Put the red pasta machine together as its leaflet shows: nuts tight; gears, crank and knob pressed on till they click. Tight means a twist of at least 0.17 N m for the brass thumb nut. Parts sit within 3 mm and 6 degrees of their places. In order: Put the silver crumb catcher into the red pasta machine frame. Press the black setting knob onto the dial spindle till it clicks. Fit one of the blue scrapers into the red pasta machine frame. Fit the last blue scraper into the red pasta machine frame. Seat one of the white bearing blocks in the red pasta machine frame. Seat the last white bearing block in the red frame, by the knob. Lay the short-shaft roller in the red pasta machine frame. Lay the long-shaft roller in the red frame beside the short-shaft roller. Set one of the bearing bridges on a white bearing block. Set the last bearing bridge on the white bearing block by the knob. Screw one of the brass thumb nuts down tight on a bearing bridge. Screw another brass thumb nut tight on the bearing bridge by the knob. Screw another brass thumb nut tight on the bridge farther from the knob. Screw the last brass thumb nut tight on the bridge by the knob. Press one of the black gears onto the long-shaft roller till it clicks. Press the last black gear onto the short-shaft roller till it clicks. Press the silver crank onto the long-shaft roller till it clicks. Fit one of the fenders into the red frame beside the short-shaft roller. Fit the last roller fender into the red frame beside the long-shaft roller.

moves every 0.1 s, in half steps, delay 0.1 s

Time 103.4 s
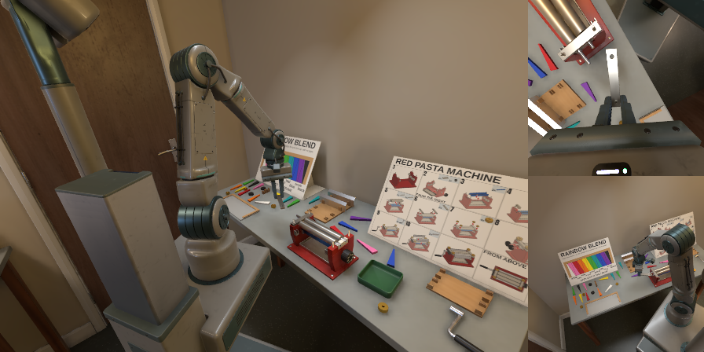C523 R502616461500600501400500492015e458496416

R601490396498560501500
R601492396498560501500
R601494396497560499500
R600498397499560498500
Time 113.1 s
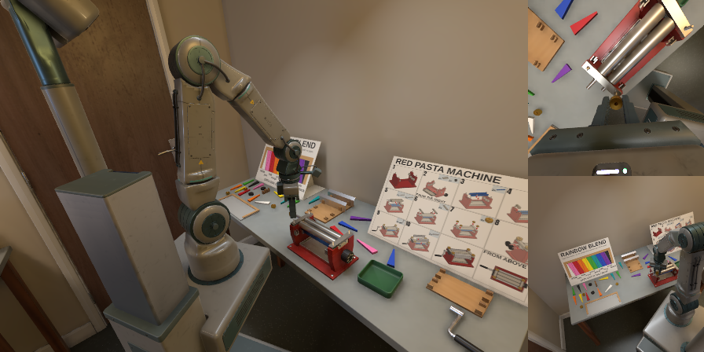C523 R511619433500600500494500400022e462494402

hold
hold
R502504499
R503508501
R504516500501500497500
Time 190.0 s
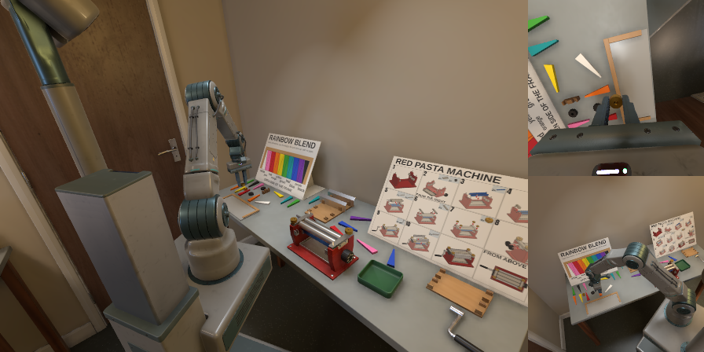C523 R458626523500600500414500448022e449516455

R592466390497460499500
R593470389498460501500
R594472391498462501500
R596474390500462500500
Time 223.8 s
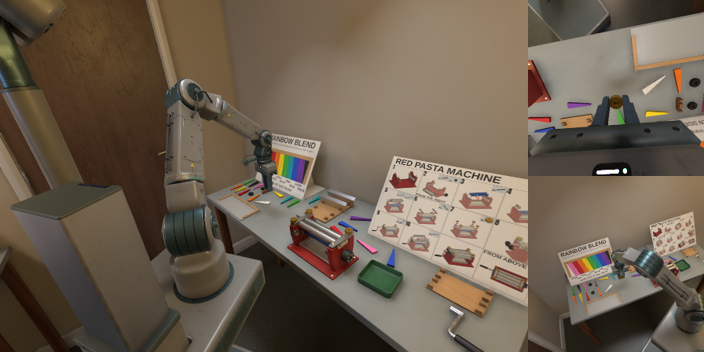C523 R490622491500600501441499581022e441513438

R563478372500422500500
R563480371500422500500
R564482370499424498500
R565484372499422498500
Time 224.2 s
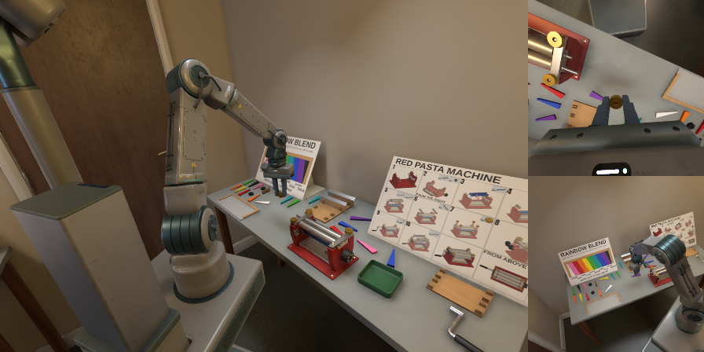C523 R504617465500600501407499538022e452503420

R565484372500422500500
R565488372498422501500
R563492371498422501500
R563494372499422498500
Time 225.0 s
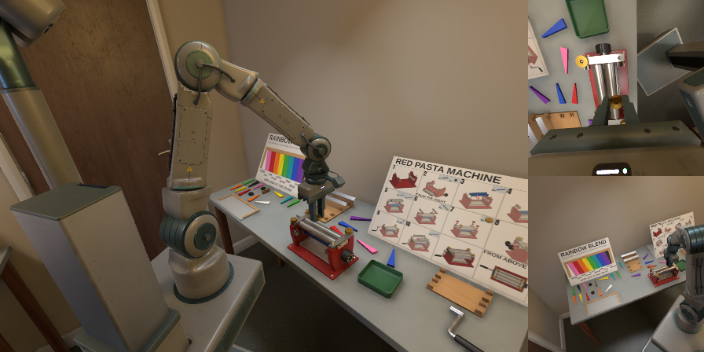C523 R530614413499600501424500435022e466498399

R526526443499464498500
R512518474499482498500
hold
hold
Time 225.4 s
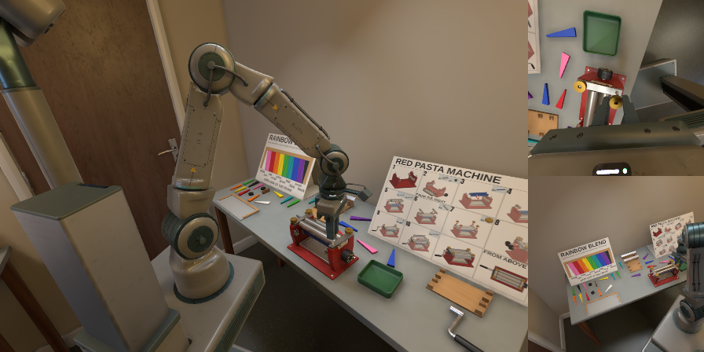C523 R537619400500600500445500417022e473500398

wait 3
R500500500
hold
hold
R500504500500498500500
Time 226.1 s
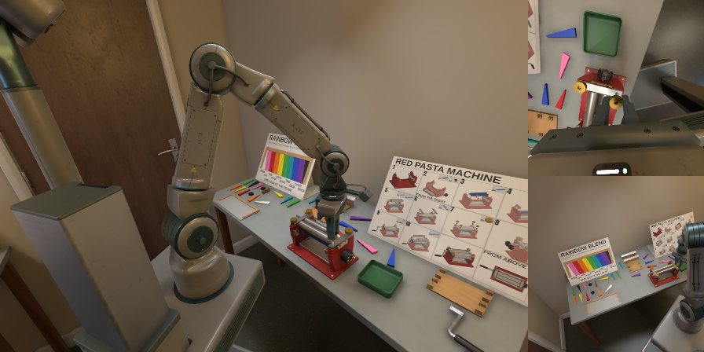C523 R537619400500600500445500417022e473500398

R499508498500496500500
R498516496
R498520496500498500500
R499520498
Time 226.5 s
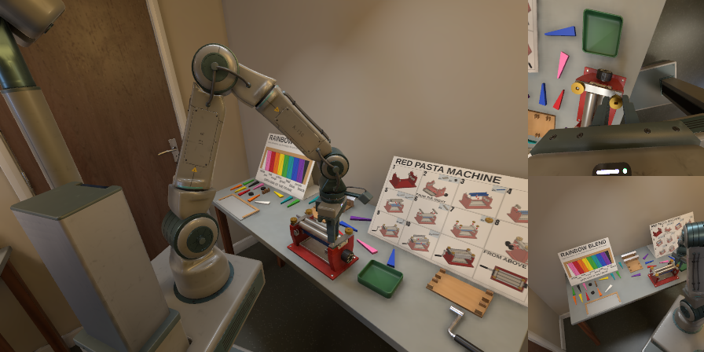C523 R537622399500600500446500416022e474501399

R500514500
hold
hold
R498500501
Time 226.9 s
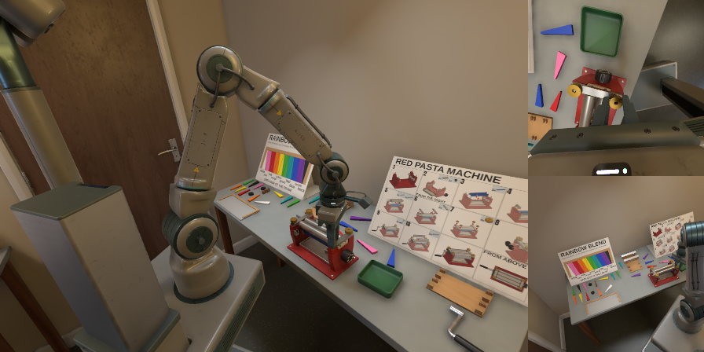C523 R537624399500600500447500415022e476502400

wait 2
R501502502
R501506502
R500508500
R500506500500506500500
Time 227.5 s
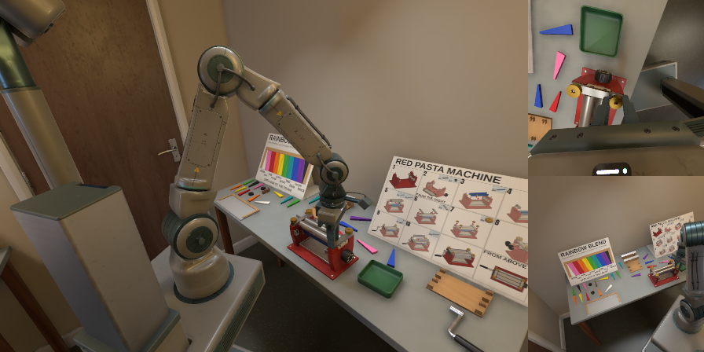C523 R537625399500600500447500415022e477502400

R501506502500546500500
R501506502500592500500
R501506502500618500500e499508536
R501506502500624500500
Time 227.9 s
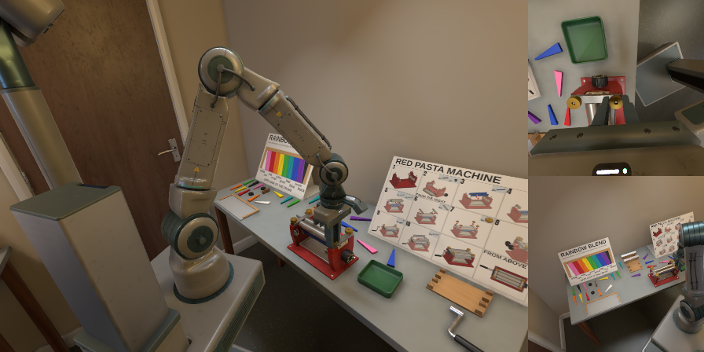C523 R536625399500600500417500444022e477502402

R501506502498624501500
R501506502500624500500
R502506504500624500500e497518550
R502506504500626500500
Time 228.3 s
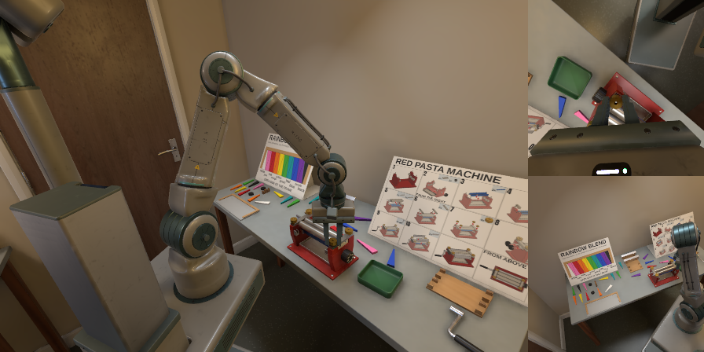C523 R536625399500600500404500527022e476504409

R502504504498626501500
R502504504500624500500e498526556
R504504503500624500500
R504504503500624500500
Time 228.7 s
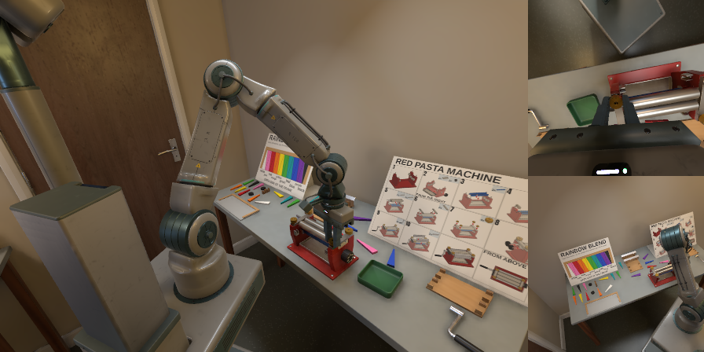C523 R536625399500600500449500586022e475508420

R504504503500624500500e498538561
R504504503499624498500
R504504503497624499500
R504504503498624501500e501550564
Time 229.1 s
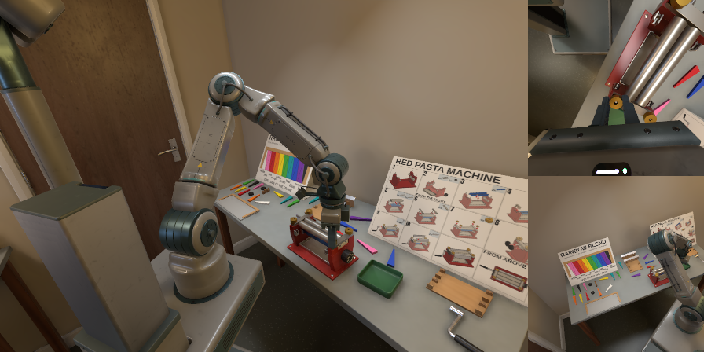C523 R536625399500600500542500591022e474515432

R503504501500624500500
R503504501500626500500e504556560
R503504501499626498500
R503504501497624499500
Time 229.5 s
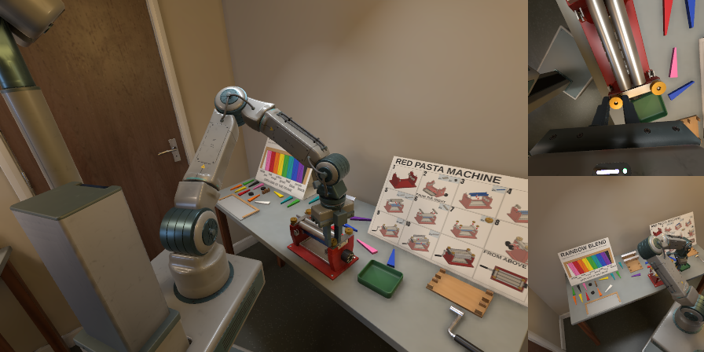C523 R536625399500600500597500526022e474525443

R503504501498624501500e506558546
R503504501500624500500
R503504501500624500500e507558539
R501504502500616500500
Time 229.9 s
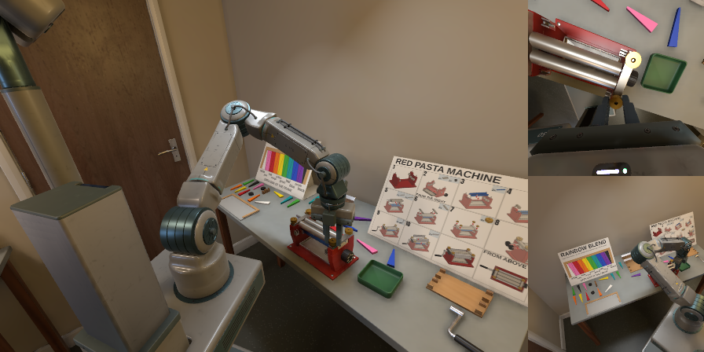C523 R536625399500600500582500443022e475536452

R501504502500576500500
R501504502500532500500
hold
hold
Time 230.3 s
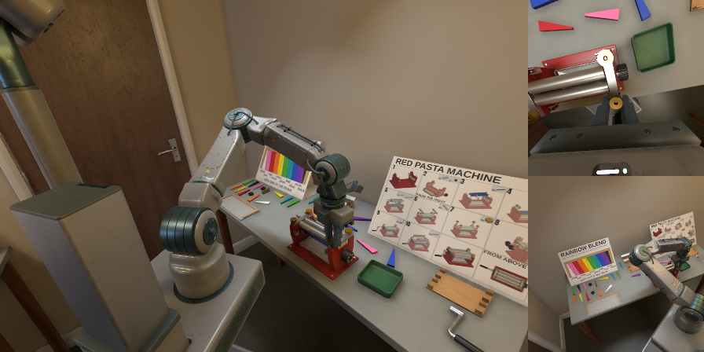C523 R536625399500600500550500413022e476542456

R501504502500450500511e497486493
R501504502500400500500
R500502500500374500500
R499498498500374500500e494444463
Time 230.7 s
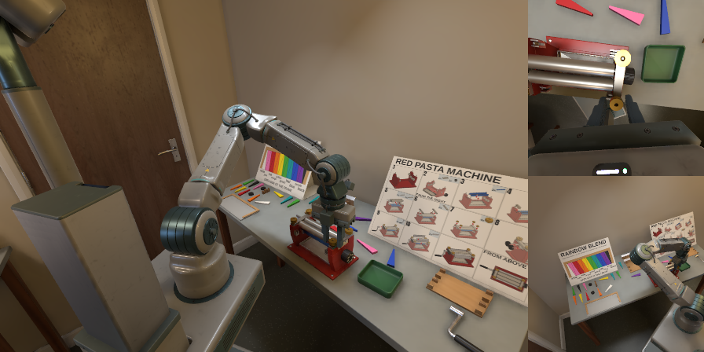C523 R537626399500600500582500443033e475539454

R500498500502374499500
R500500500502372499500e497448457
R501500497502372499500
R500500500500372500500
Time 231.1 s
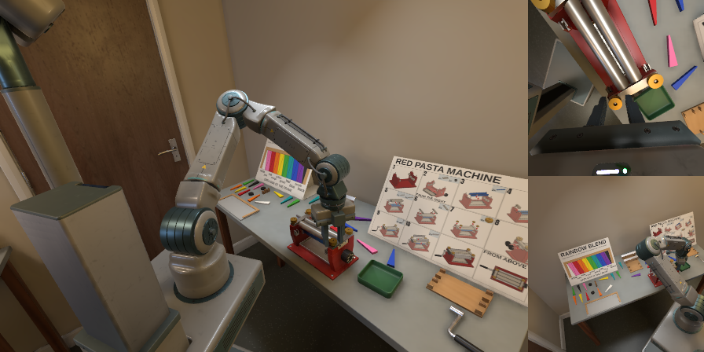C523 R537626399500600500596500529033e474527446

R500498500500374500500e498450445
R500498500500374500500
R500500500500372500500
R500500500502372499500e502460439
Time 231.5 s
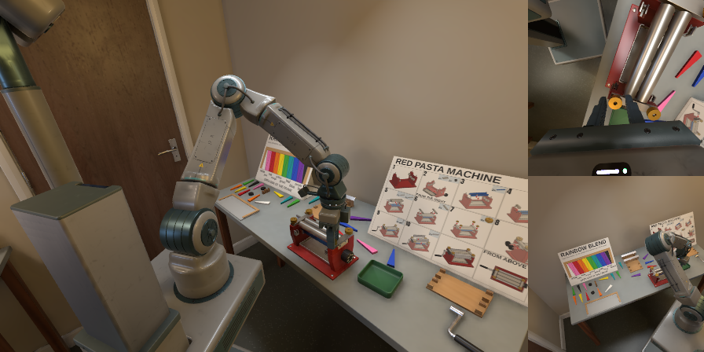C523 R537626399500600500548500588033e474517434

R499500498502372499500
R500500500500374500500
R500500500500374500500e505472445
R500500500500372500500
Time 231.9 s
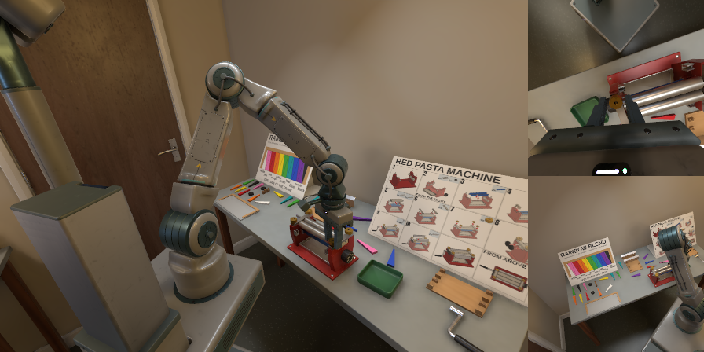C523 R537626399500600500451500587033e475509422

R498500501500372500500
R500498500500374500500e505482455
R500498500500374500500
R500500500502372499500
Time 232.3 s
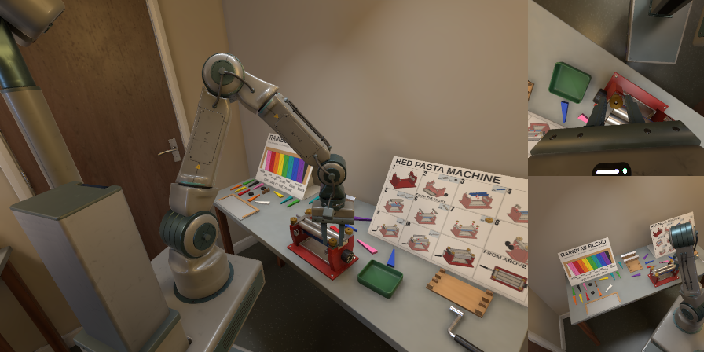C523 R537626399500600500401500516033e476505411

R499500498502372499500e504492463
R499500498500374500500
R499500503500374500500
R500500500500382500467
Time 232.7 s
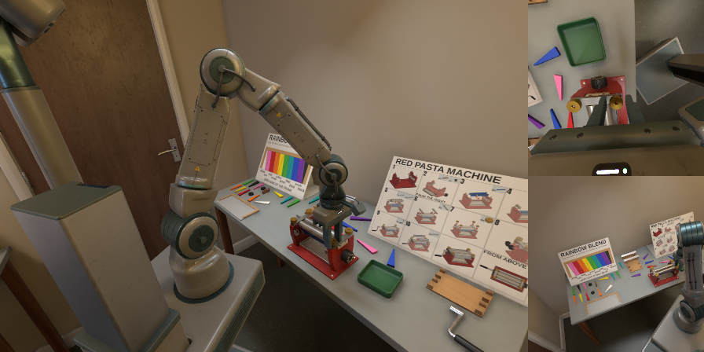C523 R536626399500600500426500432033e477503404

R501500497500424500500
R503500501500478500500
R503500501500546500500
R503500501500598500500
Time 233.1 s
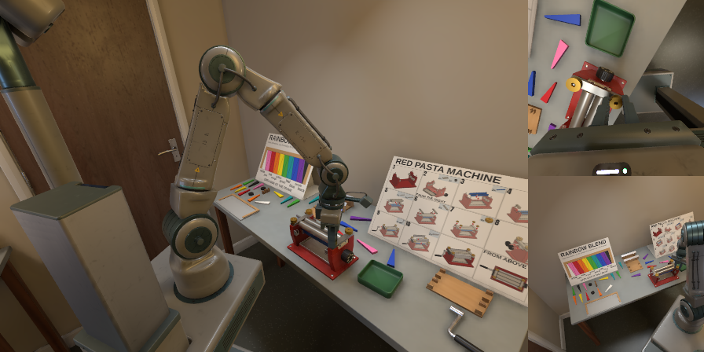C523 R536626399500600500459500409022e478502399

R503500501500624500500e495508536
R503500501500630500500
R503500501499630498500
R503500501497630499500e495510545
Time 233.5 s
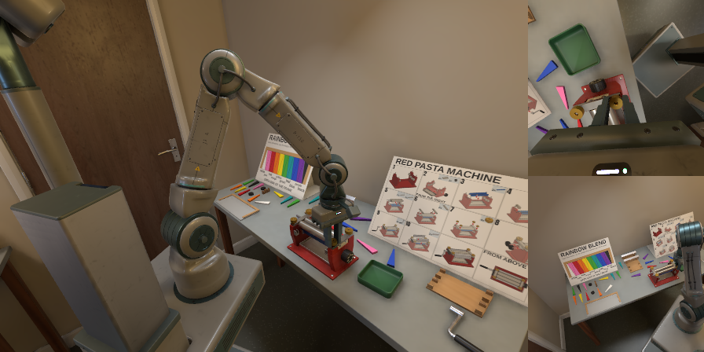C523 R536626399500600500405500469022e477503405

R503500501498630501500
R501500502500630500500e494518552
R501500502500630500500
R501500502500630500500
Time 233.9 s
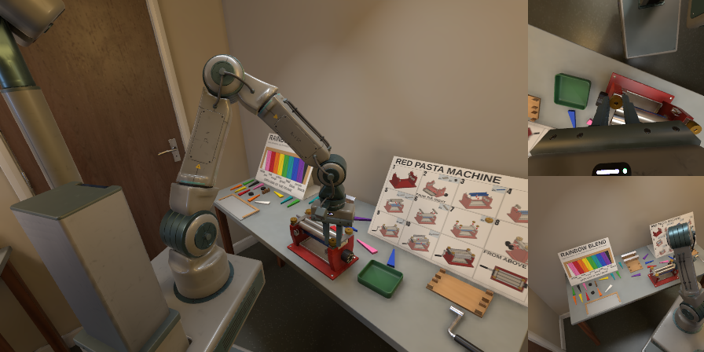C523 R536626399500600500416500555022e476506413

R501500502500630500500e494526558
R501500502498630501500
R501500502498628501500
R501498502497628499500e495540564
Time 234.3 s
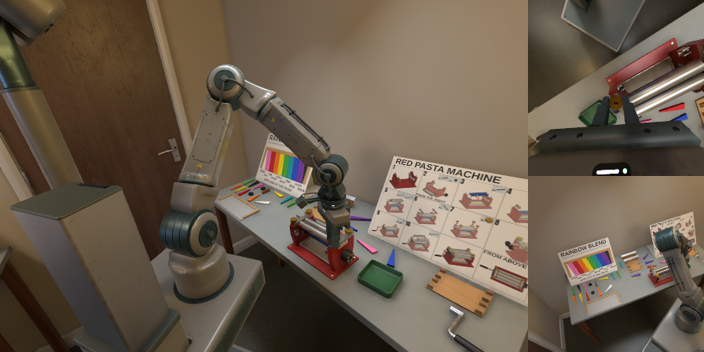C523 R536626399499600500492500600022e475511425

R501498502499628498500
R501498502499628498500e498550565
R501498502500626500500
R501498502500626500500
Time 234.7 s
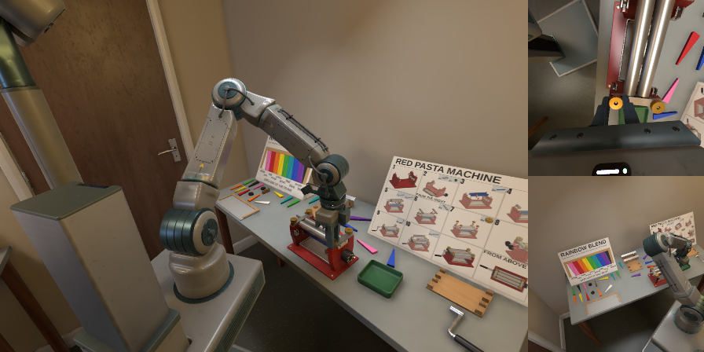C523 R536626399500600500573500568022e474519437

R502498504500628500500e502556555
R502498504498628501500
R502498504498628501500e503562549
R502498504500626500500
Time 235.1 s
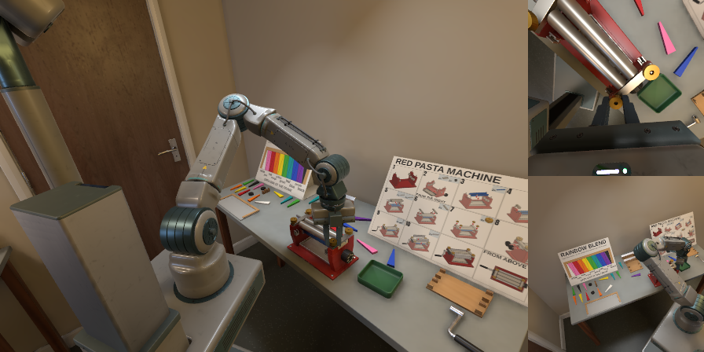C523 R536626399500600499599500485022e474530448

R502498504500626500500e505556538
R502498504500618500500
R502498504499578498500
R502498504499532498500
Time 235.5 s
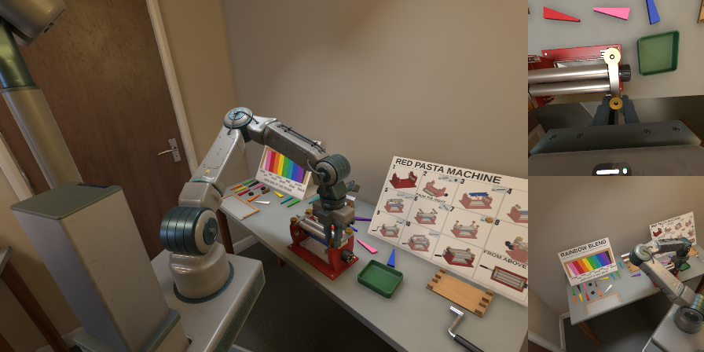C523 R536626399499600500555500416022e476541456

hold
hold
R502498504502450499511e498480487
R502498504502400499500
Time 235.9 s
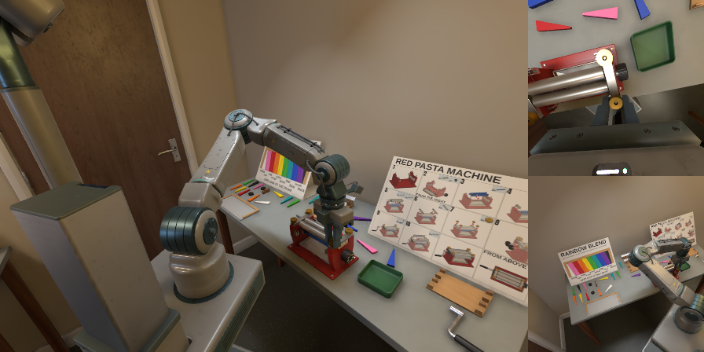C523 R536626399500600499551499414022e475543457

R501498502502372499500e494446465
R499500498500370500500
R499500498500372500500
R502500499500374500500e498444454
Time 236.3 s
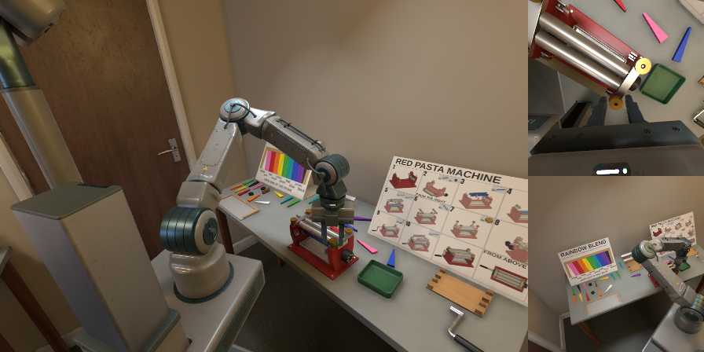C523 R537626400500600500599500484033e474534451

R501500497500374500500
R500500500500372500500e500450449
R500498500500372500500
R500498500500372500500
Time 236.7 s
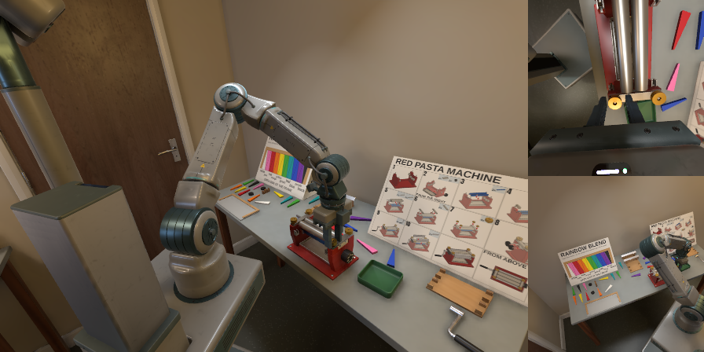C523 R537626399500600500574500567033e474522441

R500500500500372500500e502456439
R499500498500372500500
R498500501500374500500e504466443
R500498500500374500500
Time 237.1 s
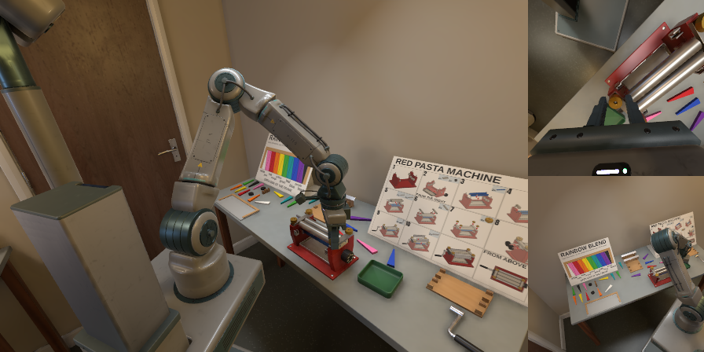C523 R537626399500600500504500600033e474513428

R500500500500374500500
R500500500501372502500e506476446
R500500500501372502500
R500500500500372500500
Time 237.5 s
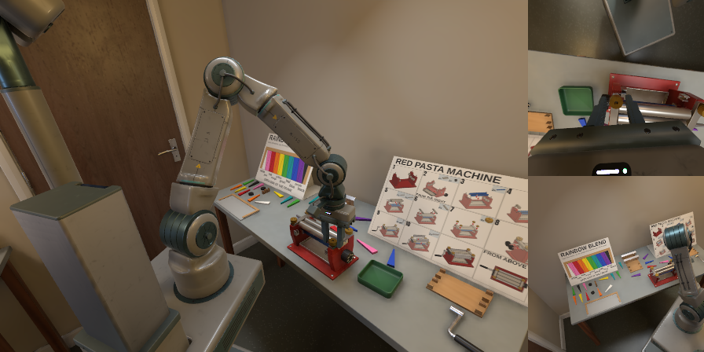C523 R537626399500600500418500557033e475507416

R500498500502374499500e504484456
R499498498502374499500
R500500500500374500500
R500500500500374500500
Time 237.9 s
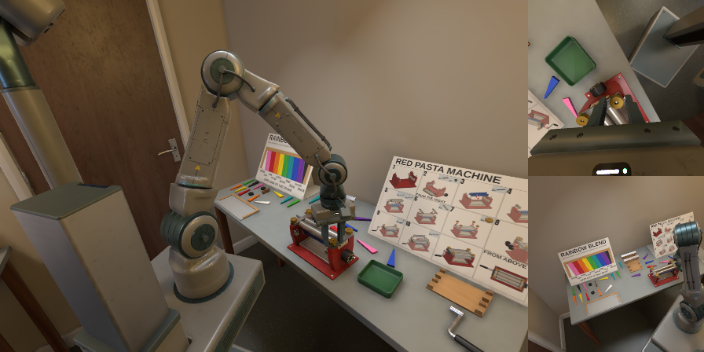C523 R537626399500600500404500471033e477504407

R500500500500372500500
R500500500500380500467e503494474
R500500500500424500500
R500500500502480499500
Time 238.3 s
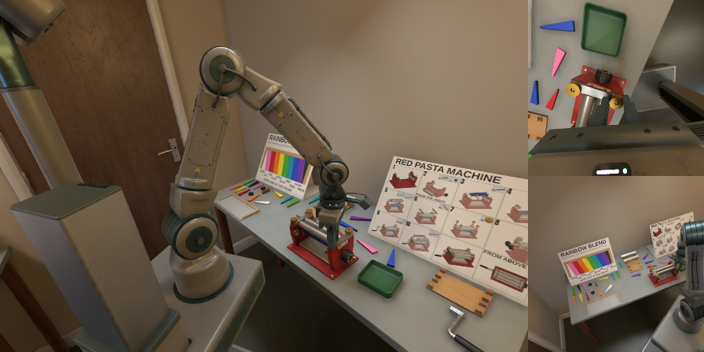C523 R537626399500600500459500409023e478502400

R501500502500546500500
R501500502500598500500
R501500502500622500500e494508534
R501500502500628500500
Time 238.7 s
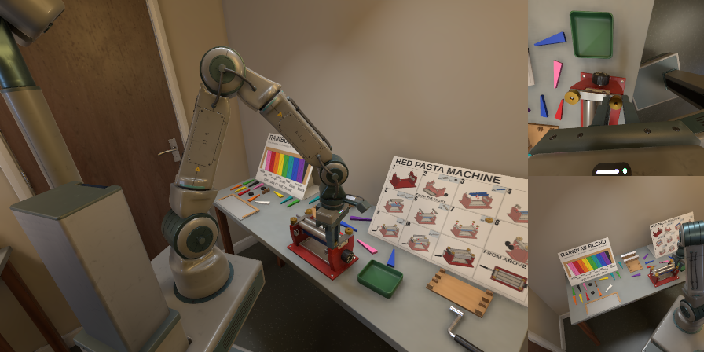C523 R537626399500600500427500431022e477502401

R501500502500630500500
R501500502500630500500e494510543
R501500502500628500500
R502500504498628501500
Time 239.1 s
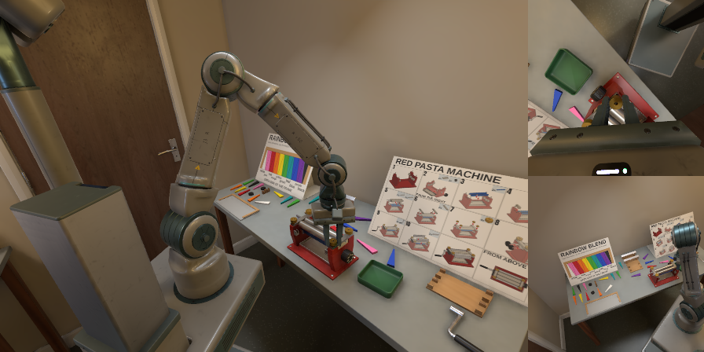C523 R536626399500600501401500514022e476504409

R502500504498630501500e494520554
R502500504500630500500
R502500504499628498500e493528561
R504500503499628498500
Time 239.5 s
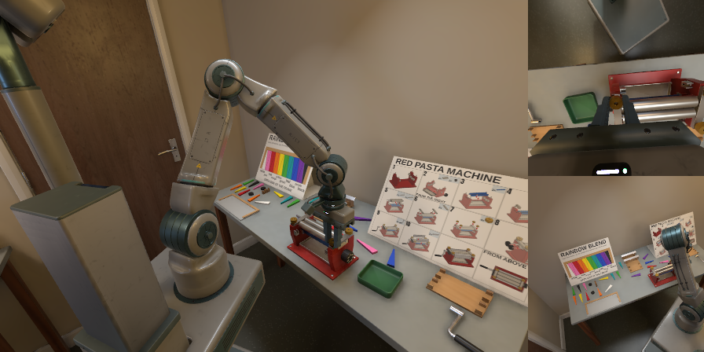C523 R536626399500600500450500586022e475508419

R504498503500628500500
R504498503500628500500e496542566
R504498503500630500500
R504498503497630499500
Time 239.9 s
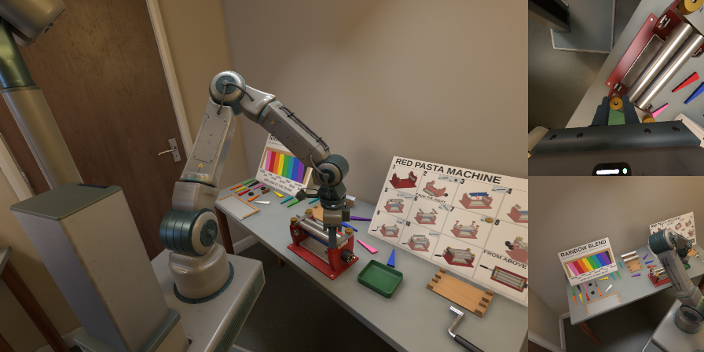C523 R536626399499600500525500597022e474515431

R503498501497628499500e499552563
R503498501499628498500
R503498501500628500500e502558555
R503498501500628500500
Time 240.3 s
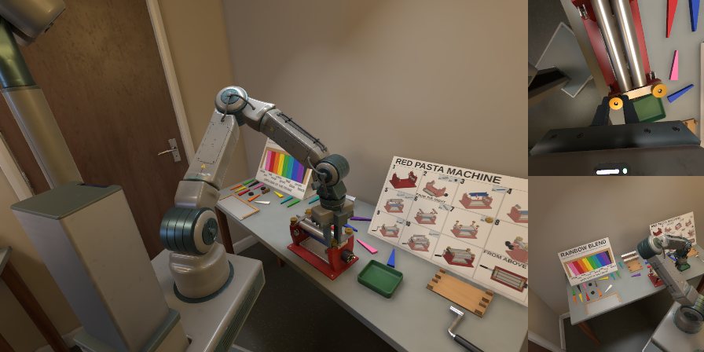C523 R536626399500600500591500541022e474525443

R503498501498628501500
R503498501498628501500e505558544
R503498501500628500500
R501498502499620498500e505554533
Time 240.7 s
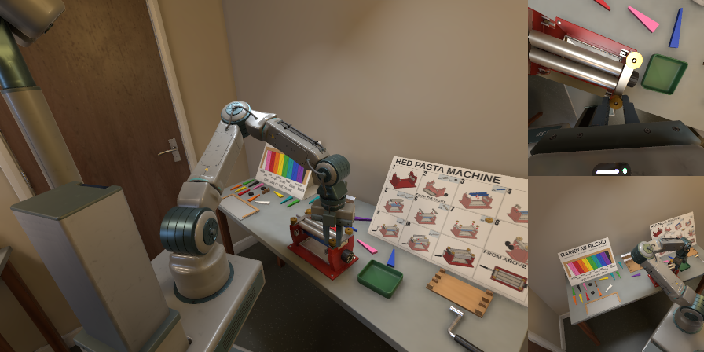C523 R536626399499600500583501444022e475536452

R501498502499578498500
R501498502500532500500
R501498502500506500500
hold
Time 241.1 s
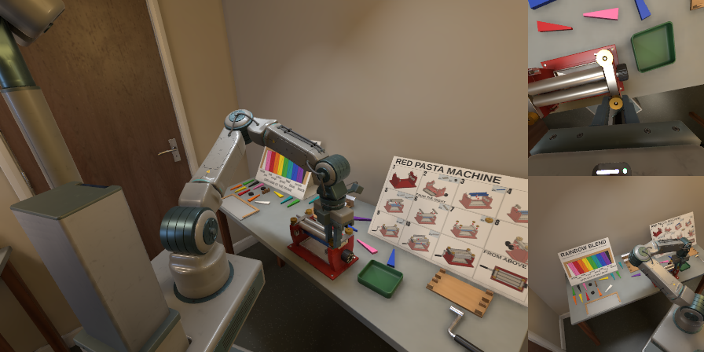C523 R536626399500600500549500413022e476543457

hold
R501498502500448500511
R501498502500398500500e493458477
R501498502502372499500
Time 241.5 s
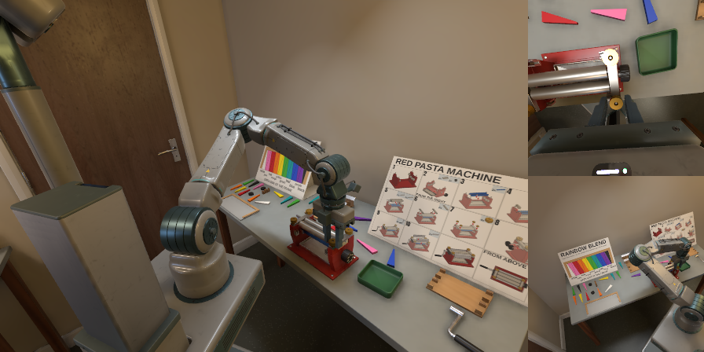C523 R537626399500600500567500426033e476542456

R500500500500372500500e494448465
R499500498500374500500
R499500498500374500500e497448457
R499500498502372499500
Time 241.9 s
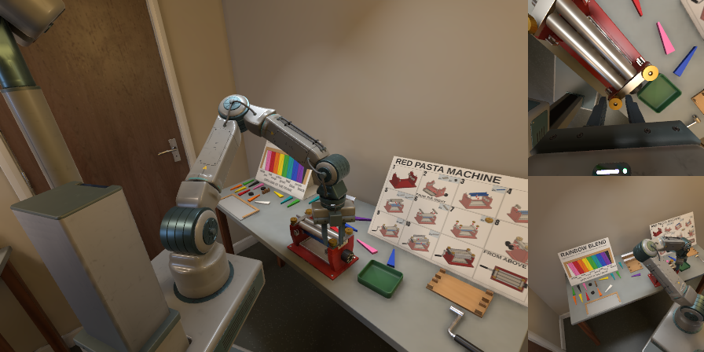C523 R537626399500600500600500506033e474531449

R500500500500372500500e497448448
R500498500500372500500
R500498500500374500500e500454445
R499498498500374500500
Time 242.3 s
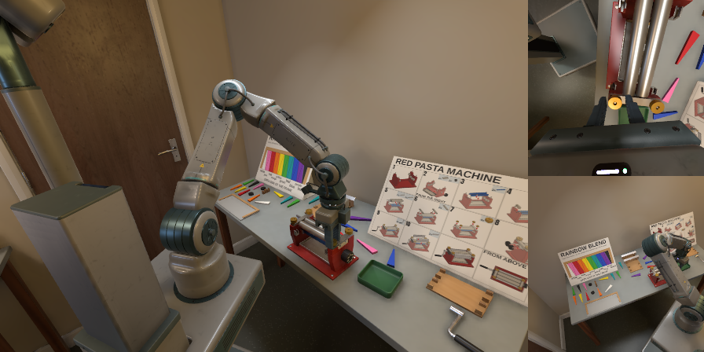C523 R537626399500600500557500582033e474520438

R500500500500372500500e503460441
R500500500500372500500
R500500500500374500500e506468442
R500500500500374500500
